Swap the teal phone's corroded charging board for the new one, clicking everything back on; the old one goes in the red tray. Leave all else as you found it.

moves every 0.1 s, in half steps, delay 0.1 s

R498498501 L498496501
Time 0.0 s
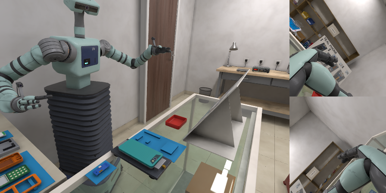C520 R404556387598485513512489401081t513490603i518589604m503590605e310553455 L526513508475483405405484528081t513510603i518411604m503411605e476552608

B503500496
R498496501 B511502485
B522503470
B532503457
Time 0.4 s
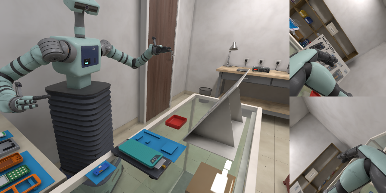C520 R402556386598484510509489401081t513490603i518589604m503590605e311552457 L527512504472483406406484531081t513510603i518411604m503411605e480552606

B540504445
B547505436
B551505431
B553504428
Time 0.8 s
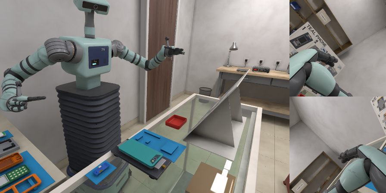C520 R397556381599485493491489401081t513490603i518589604m503590605e318553466 L542513475456483412413484547081t513510603i518411604m503411605e509552586

B552504429
B549504434
B543504442
B535504452
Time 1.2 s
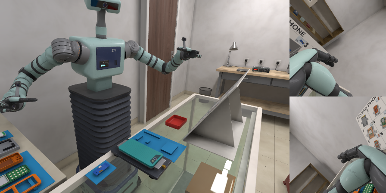C520 R390556376595485473471489405081t513490603i518589604m503590605e329552476 L551513438439483423425484564081t513510603i518411604m503411605e541552554

B525503465
B515502480
hold
hold
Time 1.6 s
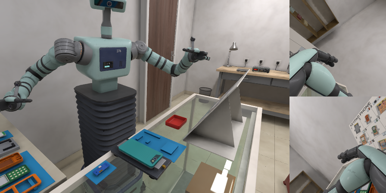C520 R386556375592485464463489408081t513490603i518589604m503590605e336552481 L552513422432483429431484570081t513510603i518411604m503411605e555552535

hold
hold
hold
hold
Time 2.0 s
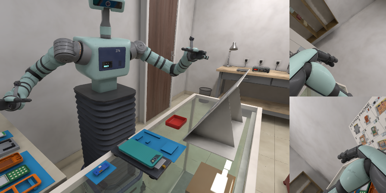C520 R385556375592485464463489408081t513490603i518589604m503590605e336552481 L551512423432483429430484570081t513510603i518411604m503411605e555552534

hold
hold
L517496522500494500500
L542496542500486500500
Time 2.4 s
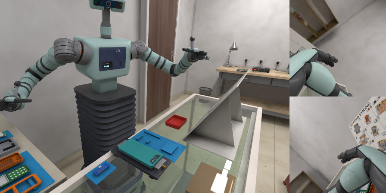C520 R385556375592485464463489408081t513490603i518589604m503590605e336552481 L552513423432483428430484570081t513510603i518411604m503411605e555552534

L563496559500482500500
L574496569500478500500
L579498573498476499500
L579498573498476499500
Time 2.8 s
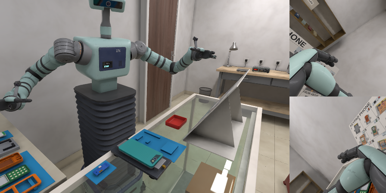C520 R385556375592485465463489408081t513490603i518589604m503590605e336552481 L567513436444483419420484558081t513510603i518411604m503411605e555550546

L578496571500476500500e488496553
L575496567500476500500
L562498556500480500500
L546498541500486500500
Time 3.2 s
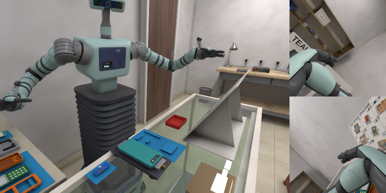C520 R385556375592485465463489408081t513490603i518589604m503590605e336552481 L584513451459483410411484543081t513510603i518411604m503411605e553549559

L526496523499492502500
hold
hold
hold
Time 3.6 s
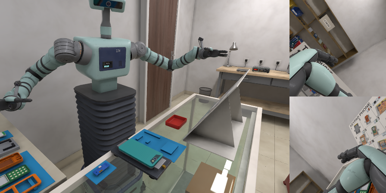C520 R385556375592485464463489408081t513490603i518589604m503590605e336552481 L589513455464483408409483539081t513510603i518411604m503411605e552548562

hold
hold
L497494501
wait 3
R500496500
R509494499496496500500
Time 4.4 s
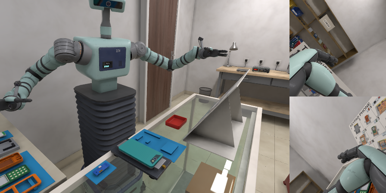C520 R385556375592485464463489408081t513490603i518589604m503590605e336552481 L588512455464483408409483539081t513510603i518411604m503411605e552548563

R525488497489492502500
R542480497481488504500
R559470497474482505500
R575460501465478508500
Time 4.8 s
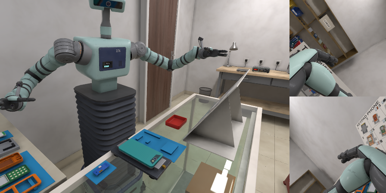C520 R391554375594484471468481407081t513490603i518589604m503590605e337555477 L588512455464483408409483539081t513510603i518411604m503411605e552548563

R588450506454474508500
R597442514446470507500e505528414
R604434525436468505500e510526401
R605426539426468503500e518526391
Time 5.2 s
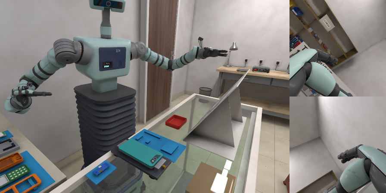C520 R410543377599483495488450415081t513490603i518589604m503590605e338562462 L589512455464483408409483539081t513510603i518411604m503411605e552548563

R606424554418468502500e526520382
R602432563413468498500e538514375
R597450559413472492500e551508374 L499496502
R599480545421482489500e563506381
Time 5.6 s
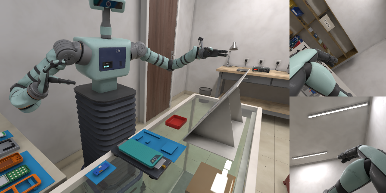C520 R434529389596492527504409458081t513490603i518589604m503590605e344567437 L589512455464483408409483539081t513510603i518411604m503411605e552548563

R607506528430490488500e576506388
R616522521437496486500e586502394
R625528520437498486500e593490399
R627530526431500484500e598476401
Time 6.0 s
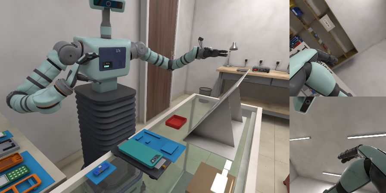C520 R458529396592500538496401512081t513490603i518589604m503590605e360568413 L589512454464483408409483539081t513510603i518411604m503411605e552548563

R625532531427500485500e599460405
R619534531421500482500e599444410
R610534527415498480500e598428418
R598534519412494477500e594414429
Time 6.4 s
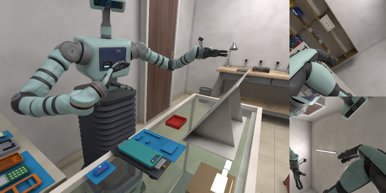C520 R486537402593508537482423561081t513490603i518589604m503590605e383561393 L589512455464483408409483539081t513510603i518411604m503411605e552548563

R584534505407492475500e588400438
R571530489405490474500e580392449
R558524473403486473500e571386461
R537526478397476479500e562380473
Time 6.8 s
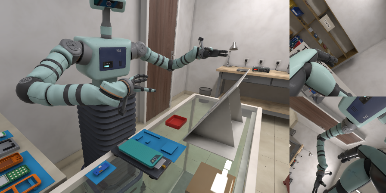C520 R505545404592513536466483593081t513490603i518589604m503590605e402542379 L589512455464483408409483539081t513510603i518411604m503411605e552548563

R505546504386458495500e553382484
R474564524383446508500e545394494
R455566517388444517500
R450554496395448517500
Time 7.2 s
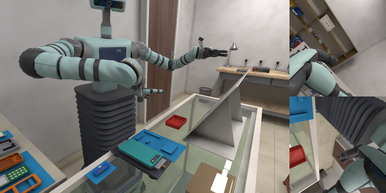C520 R507557404582538543442555560081t513490603i518589604m503590605e413517375 L589512455464483408409483539081t513510603i518411604m503411605e552548563

R454534474400452515500
R460514459406454511500
R467496453414456507500
R474484451421460504500e514434518
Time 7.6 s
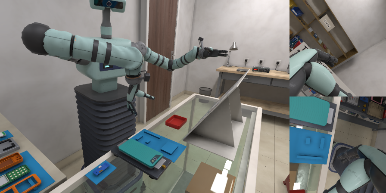C520 R497566398562573527428567485081t513490603i518589604m503590605e418500377 L589512455464483408409483539081t513510603i518411604m503411605e552548563

R478474451429466505500
R479470449436472505500
R477472448443480508500
R476472446450488513500
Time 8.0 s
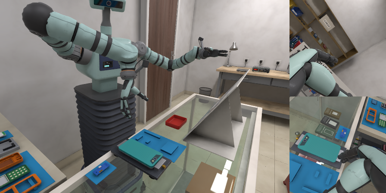C520 R492562385556583500437542434081t513490603i518589604m503590605e418488381 L589512455464483408409483539081t513510603i518411604m503411605e552548563

R475472448456492513500
R478474453462496511500
R478478462470500510500e508490507
R483484472477502508500e506498502
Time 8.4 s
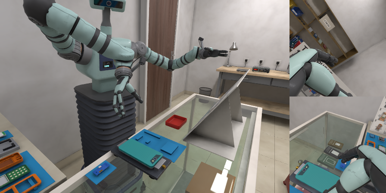C520 R487556372550583476441512420081t513490603i518589604m503590605e419480384 L589512455464483408409483539081t513510603i518411604m503411605e552548563

R488490482485502505500
R494494493
R496496499
hold
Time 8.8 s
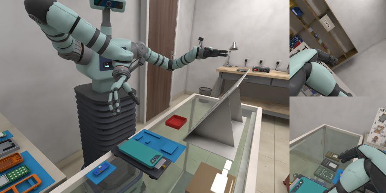C520 R485553368546582466440500420081t513490603i518589604m503590605e419480385 L589512455464483408409483539081t513510603i518411604m503411605e552548563

hold
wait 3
R495496502
hold
hold
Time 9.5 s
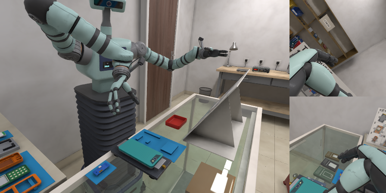C520 R484553368546582466440500420081t513490603i518589604m503590605e419479385 L589512455464483408409483539081t513510603i518411604m503411605e552548563

hold
R498504499 L498502499
R498518499e506520496 L499518497e507506505
R498536499e505538491 L499536497e510512513
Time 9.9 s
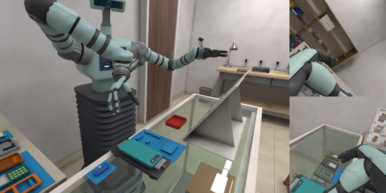C520 R484554368546582466440500420081t513490603i518589604m503590605e419480384 L589513455464483408409484539081t513510603i518411604m503411605e552548563

R498548499e507550488 L501548498e510522513
R501548498500500500500e509550487 L500548500500500500500e508524512
R498544499e509548488 L497544501e509524510
R495538502e504546489 L495536502e510522508
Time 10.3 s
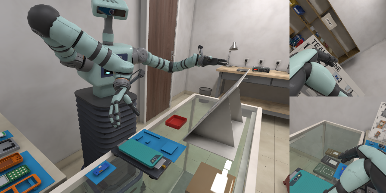C520 R485566367545582466440500420081t513490603i518589604m503590605e421489382 L590525454464483408409483539081t513510603i518411604m503411605e553552566

R495530502e502542488 L492528503e510518508
R497518501e499536491 L492516503e510510506
R497502501e498518495 L493500502499500497500e509498505
hold
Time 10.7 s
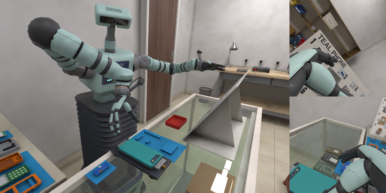C520 R485572368546582466440500420081t513490603i518589604m503590605e421498380 L589531454464483408409483539081t513510603i518411604m503411605e555555569

L493492502
hold
hold
R498500499
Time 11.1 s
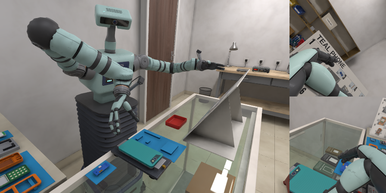C520 R484571368546582466440500420081t513490603i518589604m503590605e420498380 L589530455464483408409484539081t513510603i518411604m503411605e556554569

Ri499500500m500493500
Ri497500500m500474495
Ri496500500m501455478
Ri496500500m502457461
